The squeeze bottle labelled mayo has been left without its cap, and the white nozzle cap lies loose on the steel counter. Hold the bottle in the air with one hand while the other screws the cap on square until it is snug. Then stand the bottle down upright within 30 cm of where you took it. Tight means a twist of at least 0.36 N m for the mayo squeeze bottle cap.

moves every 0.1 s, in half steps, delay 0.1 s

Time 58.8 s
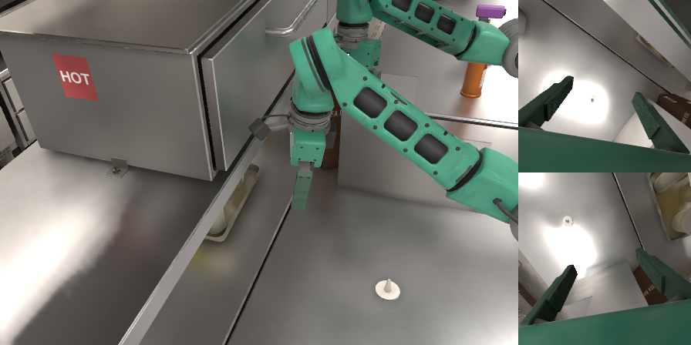C538 R538637483496599484416505554104e628610490 L507637418487598513503487599104e593617376

hold
R498502499499504502500 L507510504503496499500
R497504498499510506500 L516524512504488500500
R495510497496520511500 L530544523508480498500
R492514498494528517500 L539558533511472497500
R489514498492532521500 L546570540514466497500
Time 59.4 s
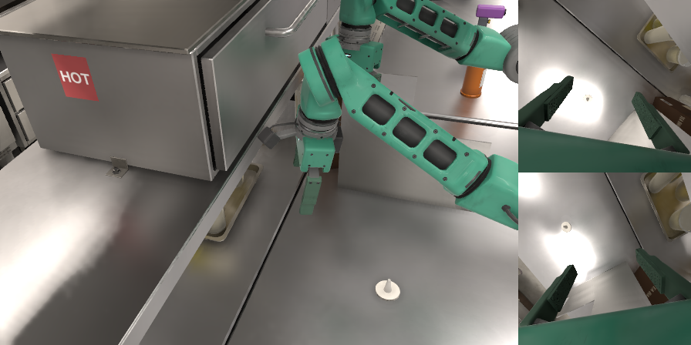C538 R537638482490598483421502561104e629614490 L510642421486598515494484598104e596619375

R489514498493536524500 L551578543514462497500
R489514498493536524500 L556580543516462496500
R489516498491536523500 L556580543518462494500
R489514498491536523500 L554580542517462494500
R489514498491536523500 L551578543516462493500
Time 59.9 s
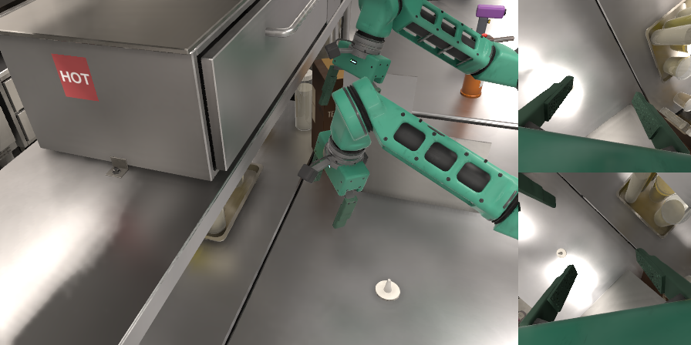C538 R534642482467593483442494581104e639624490 L523661431484596523464473589104e608621365

R489514498493536524500 L553578544516462493500
R491514499493536524500 L555580545519462492500
R490512501493536524500 L553580544519464492500
R492512502491536523500 L554580542520464491500
R490514501491536523500 L552576541517464491500
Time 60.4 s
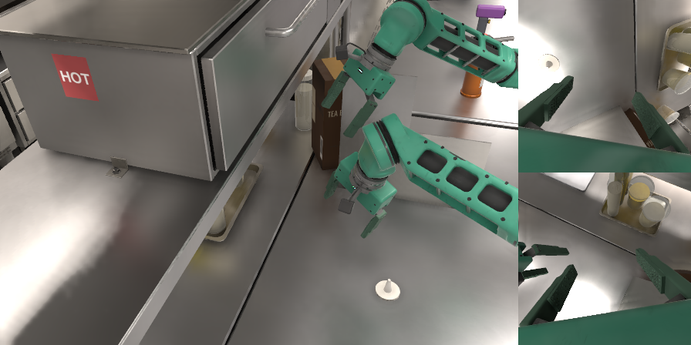C538 R532645482446584491470491595104e653627492 L535680442481593530437465569104e611621353

R492512502491536523500 L549572539517466491500
R492512502492536525500 L542560535514472492500
R492512505492536525500 L531544526511480493500
R493514503492536525500 L519526516513466487500
R492512505493536524500 L508512507517436475500
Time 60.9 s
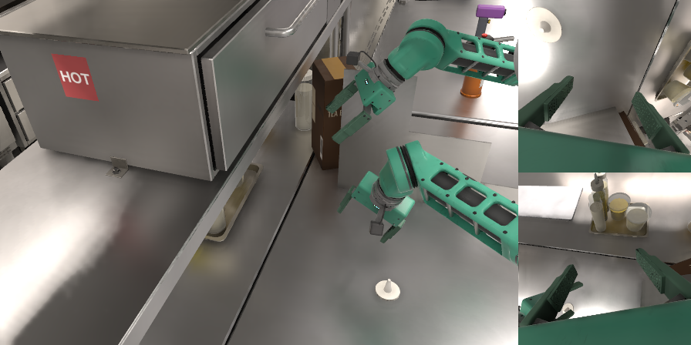C538 R530648483431572505501495600104e663625498 L545694450479591536420463547104e607622347

R491510507495530527500 L502504501521414466500
R490506508498522534500 L500500500522404460500
R489504510502512539500 L500498500522402460500
R488500512506504541500 L500500500522400460500
R487498513507500542500 L501500498524402461500
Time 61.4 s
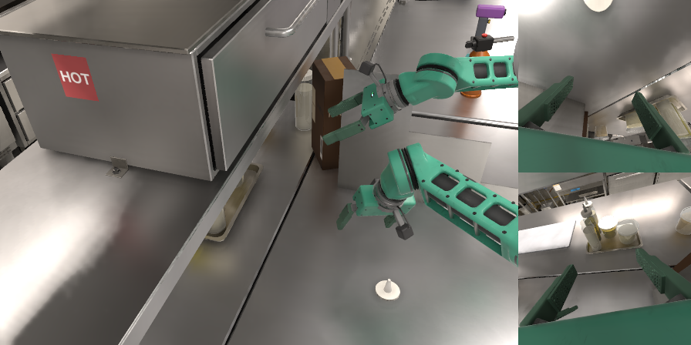C538 R528650485416552518521500598104e668623507 L546695450479591536404487476104e606621346

R489498514509500543500 L500500500524402461500
R490496513509500543500e511494509 L500500500524402461500e503530495
R491496511509500540500 L500500500522402460500
R494496510505500534500 L501500503523406462500
R494496506503500525500e502504497 L500498500520410463500e500506500
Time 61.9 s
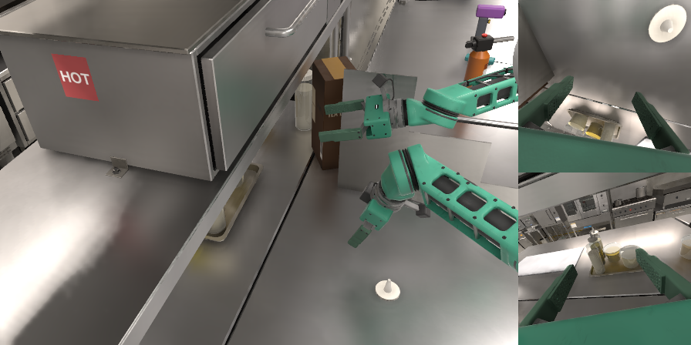C538 R525650488404520521521499598104e672621510 L546695450479591537453524415104e606625346

R496498502502500515500 L501502498515430472500
R499500502502500508500 L499500502510456483500
L500500500505480491500
R500500500
hold
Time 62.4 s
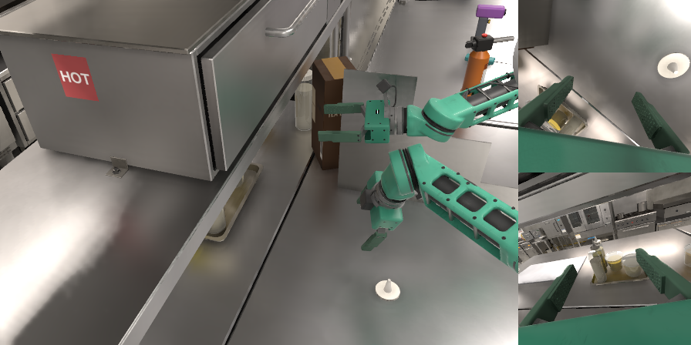C538 R525649488403510521521500598104e672622510 L546695450479591537497537407104e606625346

hold
B500501500
B497510500
B494525500
B490541500
B488550499
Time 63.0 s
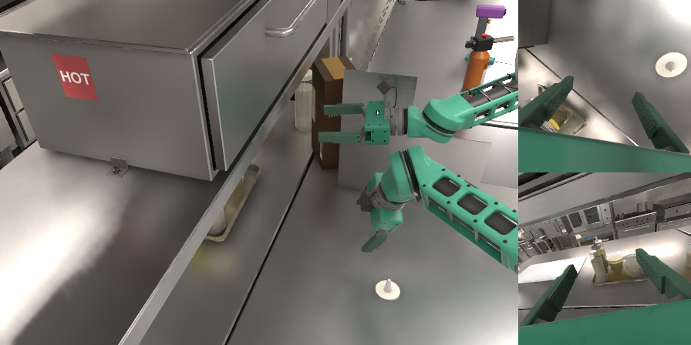C538 R525649485403510521521500598104e672622505 L546695447479591537497537407104e606625342

B487551499
B489545499
B493531500
B497514500
hold
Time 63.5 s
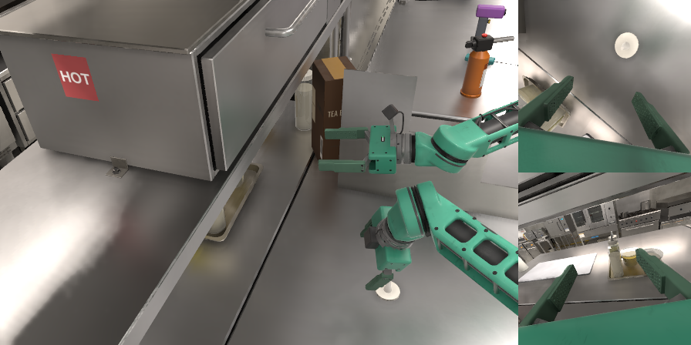C538 R523649460403510521521500598104e670622482 L544695422479591537497537407104e604625318

hold
hold
hold
hold
R483512506 L503504502496504500500
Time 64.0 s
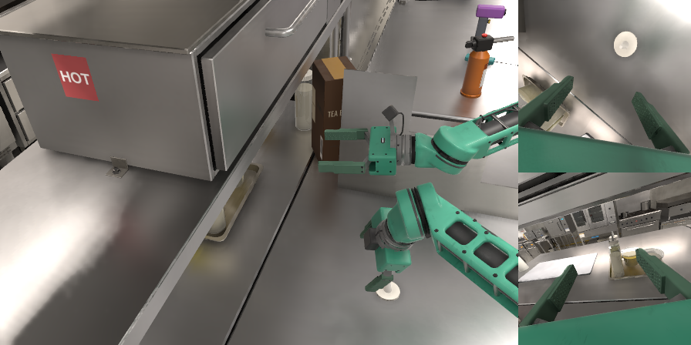C538 R523649461403510521521500598104e670622482 L544695422479591537497537407104e604625318

R462526512499502497500 L508508502491508499500
R438544521499504495500 L512514503488512497500
R425556525499506495500 L517518503485514498500
R414566530497506493500 L520522505483518497500
R410572530498506492500 L522524506479520497500
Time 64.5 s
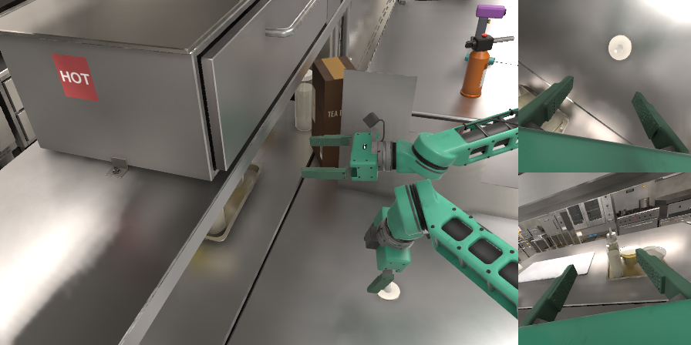C538 R513656464404513523524500597104e663628473 L546697422482593531491530405104e601627320

R410576530498506492500 L525526505478522494500
R414582528498506492500 L525526505478522494500
R420586524498506492500 L525524505481522493500
R424592522498506492500 L525524505479522492500
R428596520498506492500 L524524507480522490500
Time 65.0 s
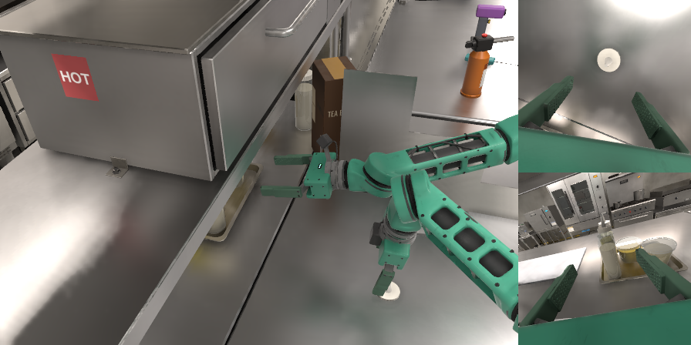C538 R491674471406518528529500596104e642638465 L551703424490598517475514404104e595630327

R430600519498506492500 L522524506480522490500
R437598516498504492500 L520522505484520492500
R443588513498504492500 L519518504486518492500
R457570509497504493500 L515512502490512494500
R470548508 L509508501493508496500
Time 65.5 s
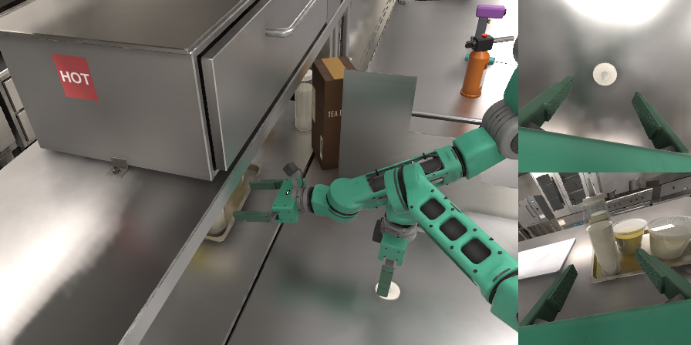C538 R475697475408524532533500595104e619641462 L557709425498600504459502409104e591632335

R486528503 L506504501497504498500
R495516501499500497500
L502500501499502497500
hold
L500500500500500500500
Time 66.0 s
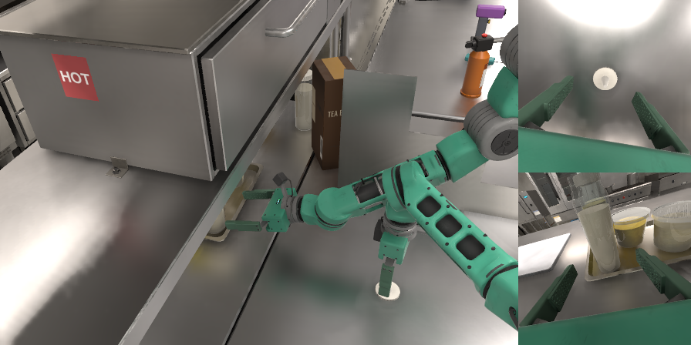C538 R471703476409526533534500594104e611641462 L558710425500600500456500410104e590633337

hold
hold
hold
R481500508 L498518499500500500460
R460500516500500500495 L498538499
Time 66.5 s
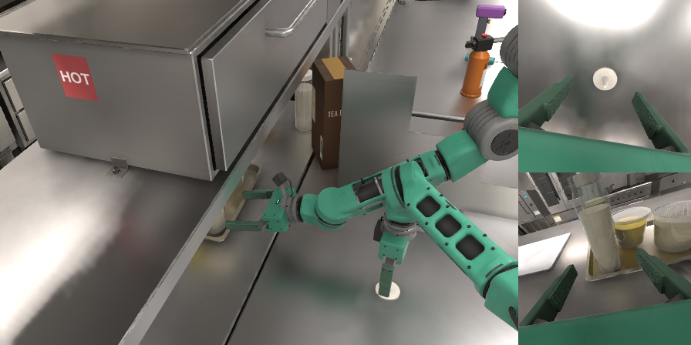C538 R471703476409526533534500594104e611641462 L558710425500600500456500410104e590633337

R442498523 L497556498
R436500525500500500487 L497558501
R439502524 L500554500
R438502521500500500489 L500544500
R448500520 L499532502
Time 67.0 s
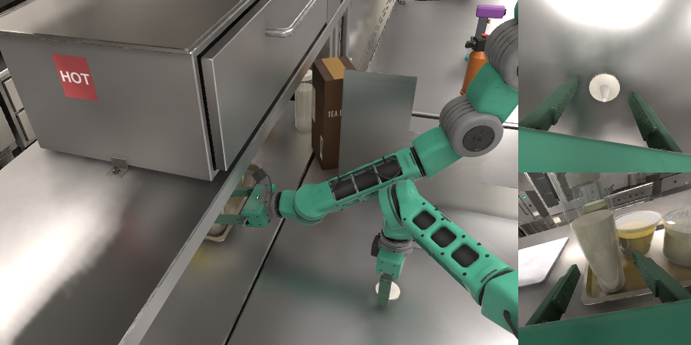C538 R458703481409526533534500594090e598638462 L558722425500600500456500410084e589634339

R459500515 L500526500
R476502509 L500514500
R488502504
hold
hold
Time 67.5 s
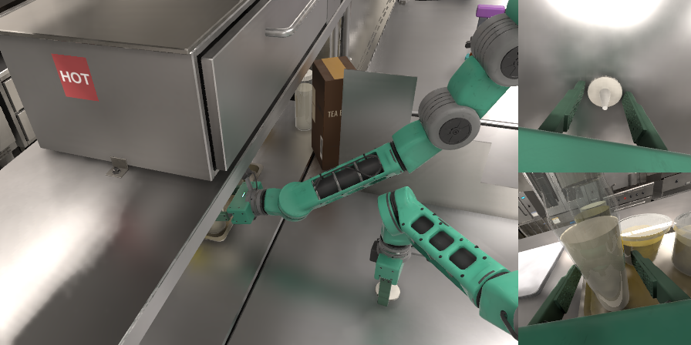C538 R450703484409526533534500594086e586634463 L557725425500600500456500410064e588635340

hold
R500500500501500498460 L501506498501500498490
R500500500501500498460 L501506498501500498490
R500500500500500500460 L501506498500500500460
L501506498500502500460
L501506498500502500460
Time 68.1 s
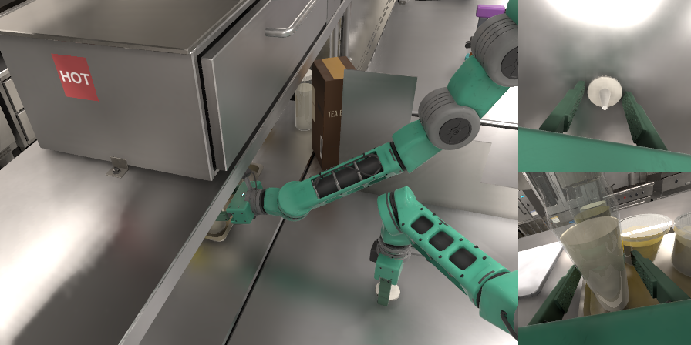C538 R450703484409526533534500594086e586634463 L557726425500600500456500410061e588635340

R500500500500500500460 L500504500501500498460
R500500500500500500460 L500502500500500500490
R500500500500500500460 L500502500500500500490
R500500500500500500490 L500502500500500500490
R500500500500500500490
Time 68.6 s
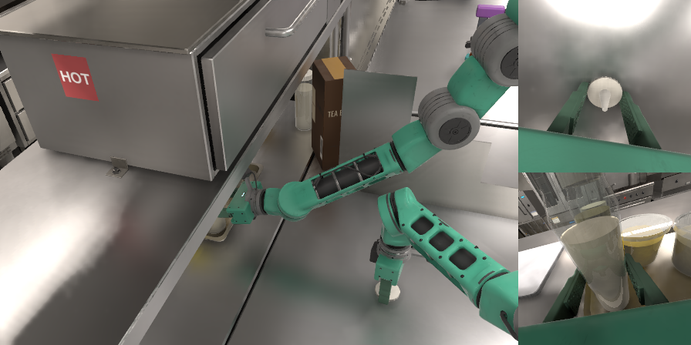C538 R450703484409526533534500594061e586634463 L557726425500600500455500410053e588635340

R500500500500500500490
hold
R500496500 L501500498
R500480500 L500482493500496500500
R502458501 L497460486500490500500
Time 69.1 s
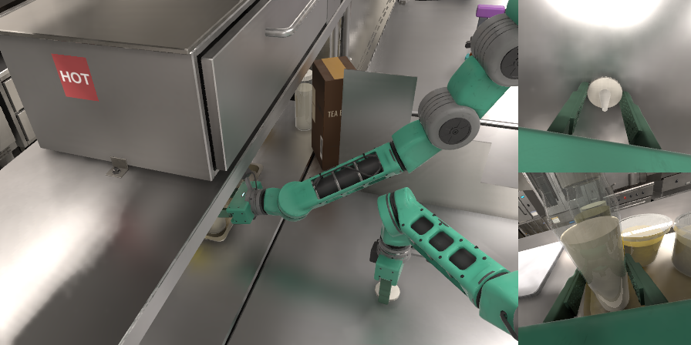C538 R450703484409526533534500594061e586634463 L557726425500600500456500410053e588635340

R506434501 L491428483500484500500
R521428501501502503500 L487410483500480500500
R555448498501504503500 L485394491500478500500
R588472497500506500500 L486388496498476499500
R610490499500508500500 L485382505498474499500
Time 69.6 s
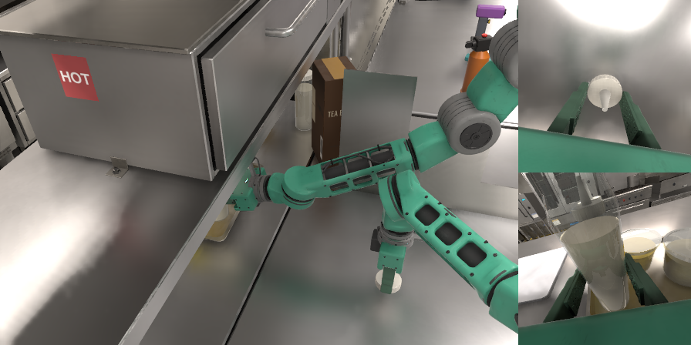C538 R455692484409526534535500594061e599638462 L556710422500600501467500405053e591632335

R616492502501508503500 L486382508498474499500
R612494500501508503500 L484384507499476502500
R613496498502508501500 L483382509499476502500
R615498499502508501500 L487384511498474499500
R615498499502508501500 L486386520498474499500e485482537
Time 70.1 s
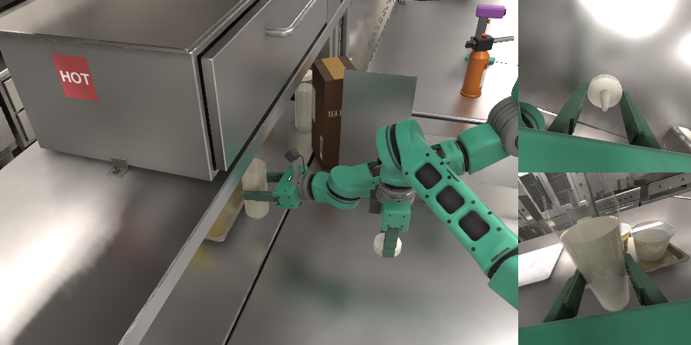C538 R482691483412527539541500591061e626640463 L552682423500600501487501401053e591627337

R617498500501508503500 L486394538498470499500
R617498500501508503500 L488408563500470500500
R617500500501508503500 L491436588500468500500
R615498499502508501500 L495464606500470500500
R617498500502508501500 L497486617500472500500
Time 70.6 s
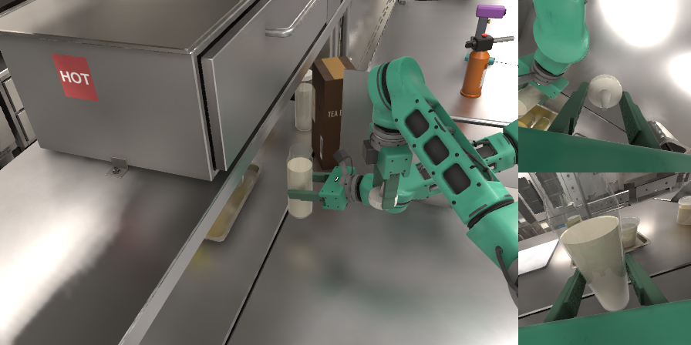C538 R510691483415526545546500589061e650635466 L549659434500600500511500401053e585621350

R614498501502508501500 L499498618502474501500
R609500498499508502500 L499504618502476501500
R599500499499506502500 L500506617502476501500
R577498500501504503500 L498504616502476501500e478482594
R555498502502504501500 L499504602502478501500e482482585
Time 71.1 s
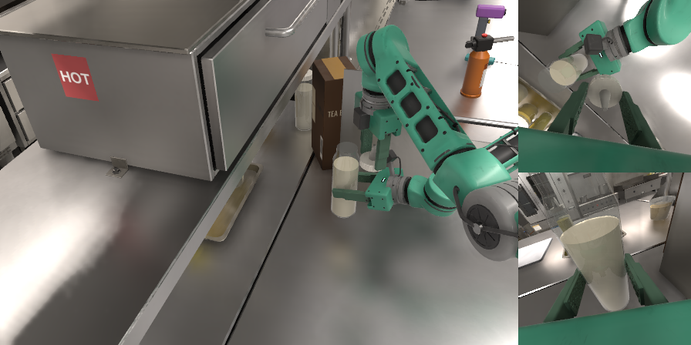C538 R537691482418527550552500585061e666626478 L549658461501600499533499406053e577616374

R529498499 L499504583502484501500e487486569
L497500559502488501500
L499502532
hold
hold
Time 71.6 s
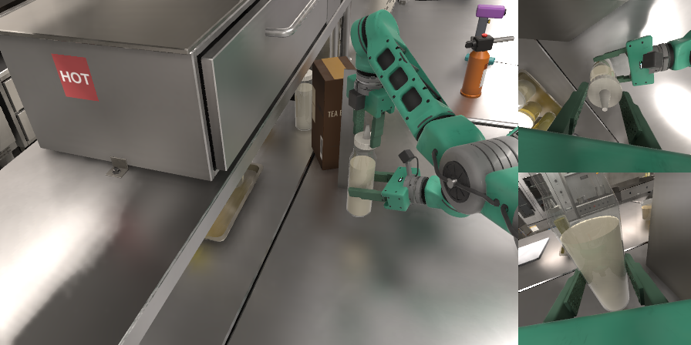C538 R544691482419526552554500584061e668624485 L549658479500600499545499411053e574611390

R500500500
hold
hold
L499512502
L497522501
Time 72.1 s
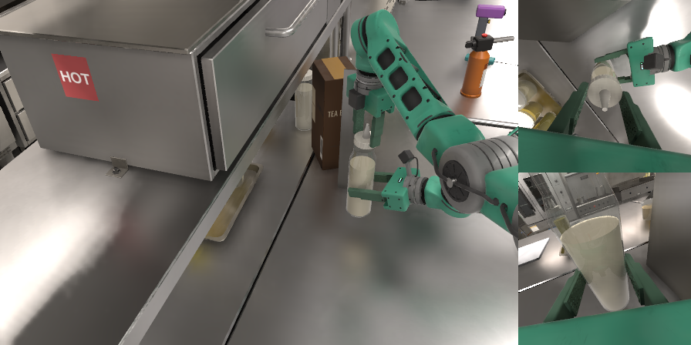C538 R544691482419526552554500584061e668624485 L549658479500600500545500411053e574612390

L497526501
L497520501502500501500
L499518502
L500516500500506500500
L502510501501542498500
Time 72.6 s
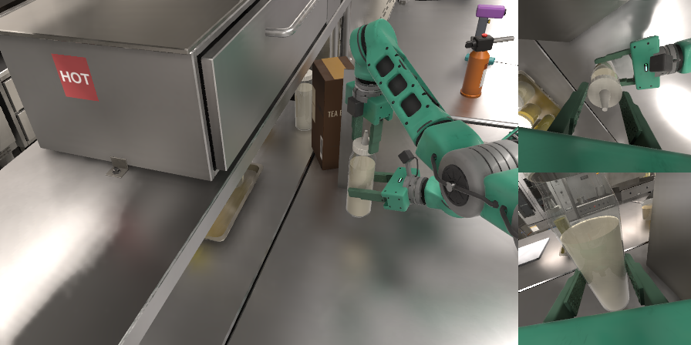C538 R545691482419526552554500584061e668624485 L548663479500600500545500410053e574614389

L502508501501582498500
L502506501500610500500
L502506501500616500500
L502506501501620498500
R498494499502498501500 L503508499503618499500
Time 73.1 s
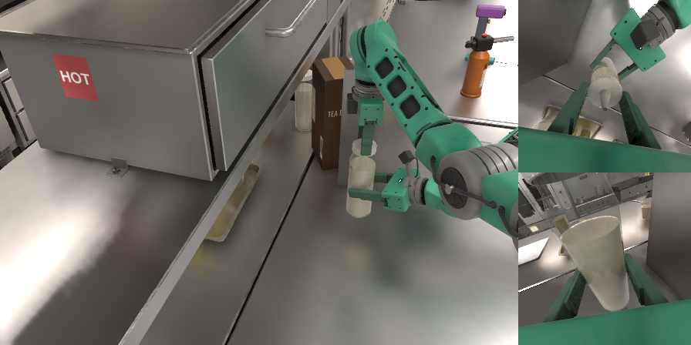C538 R545691482419527552554500584061e668624485 L549663479500600499484499401053e574615390

Re502496501 L503506499503618499500e500524500
L503506499503618499500
L502506501501618498500
L502506501501618498500
L502506501501618498500
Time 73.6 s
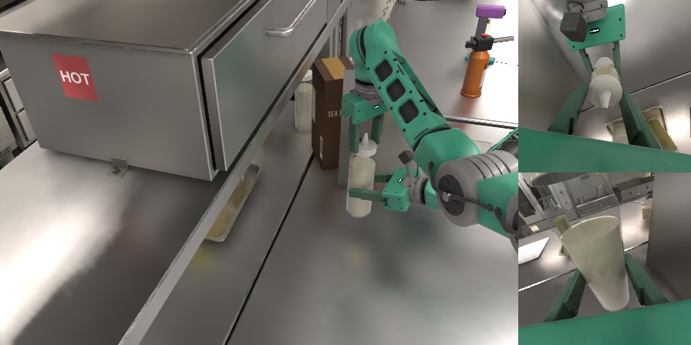C538 R544691482419526552554500584061e668624484 L549663479500600500410500456053e574619390

L502506501503616499500
L502506501503618499500
L503506499501618498500
L502506501500618500500
L502506501500618500500
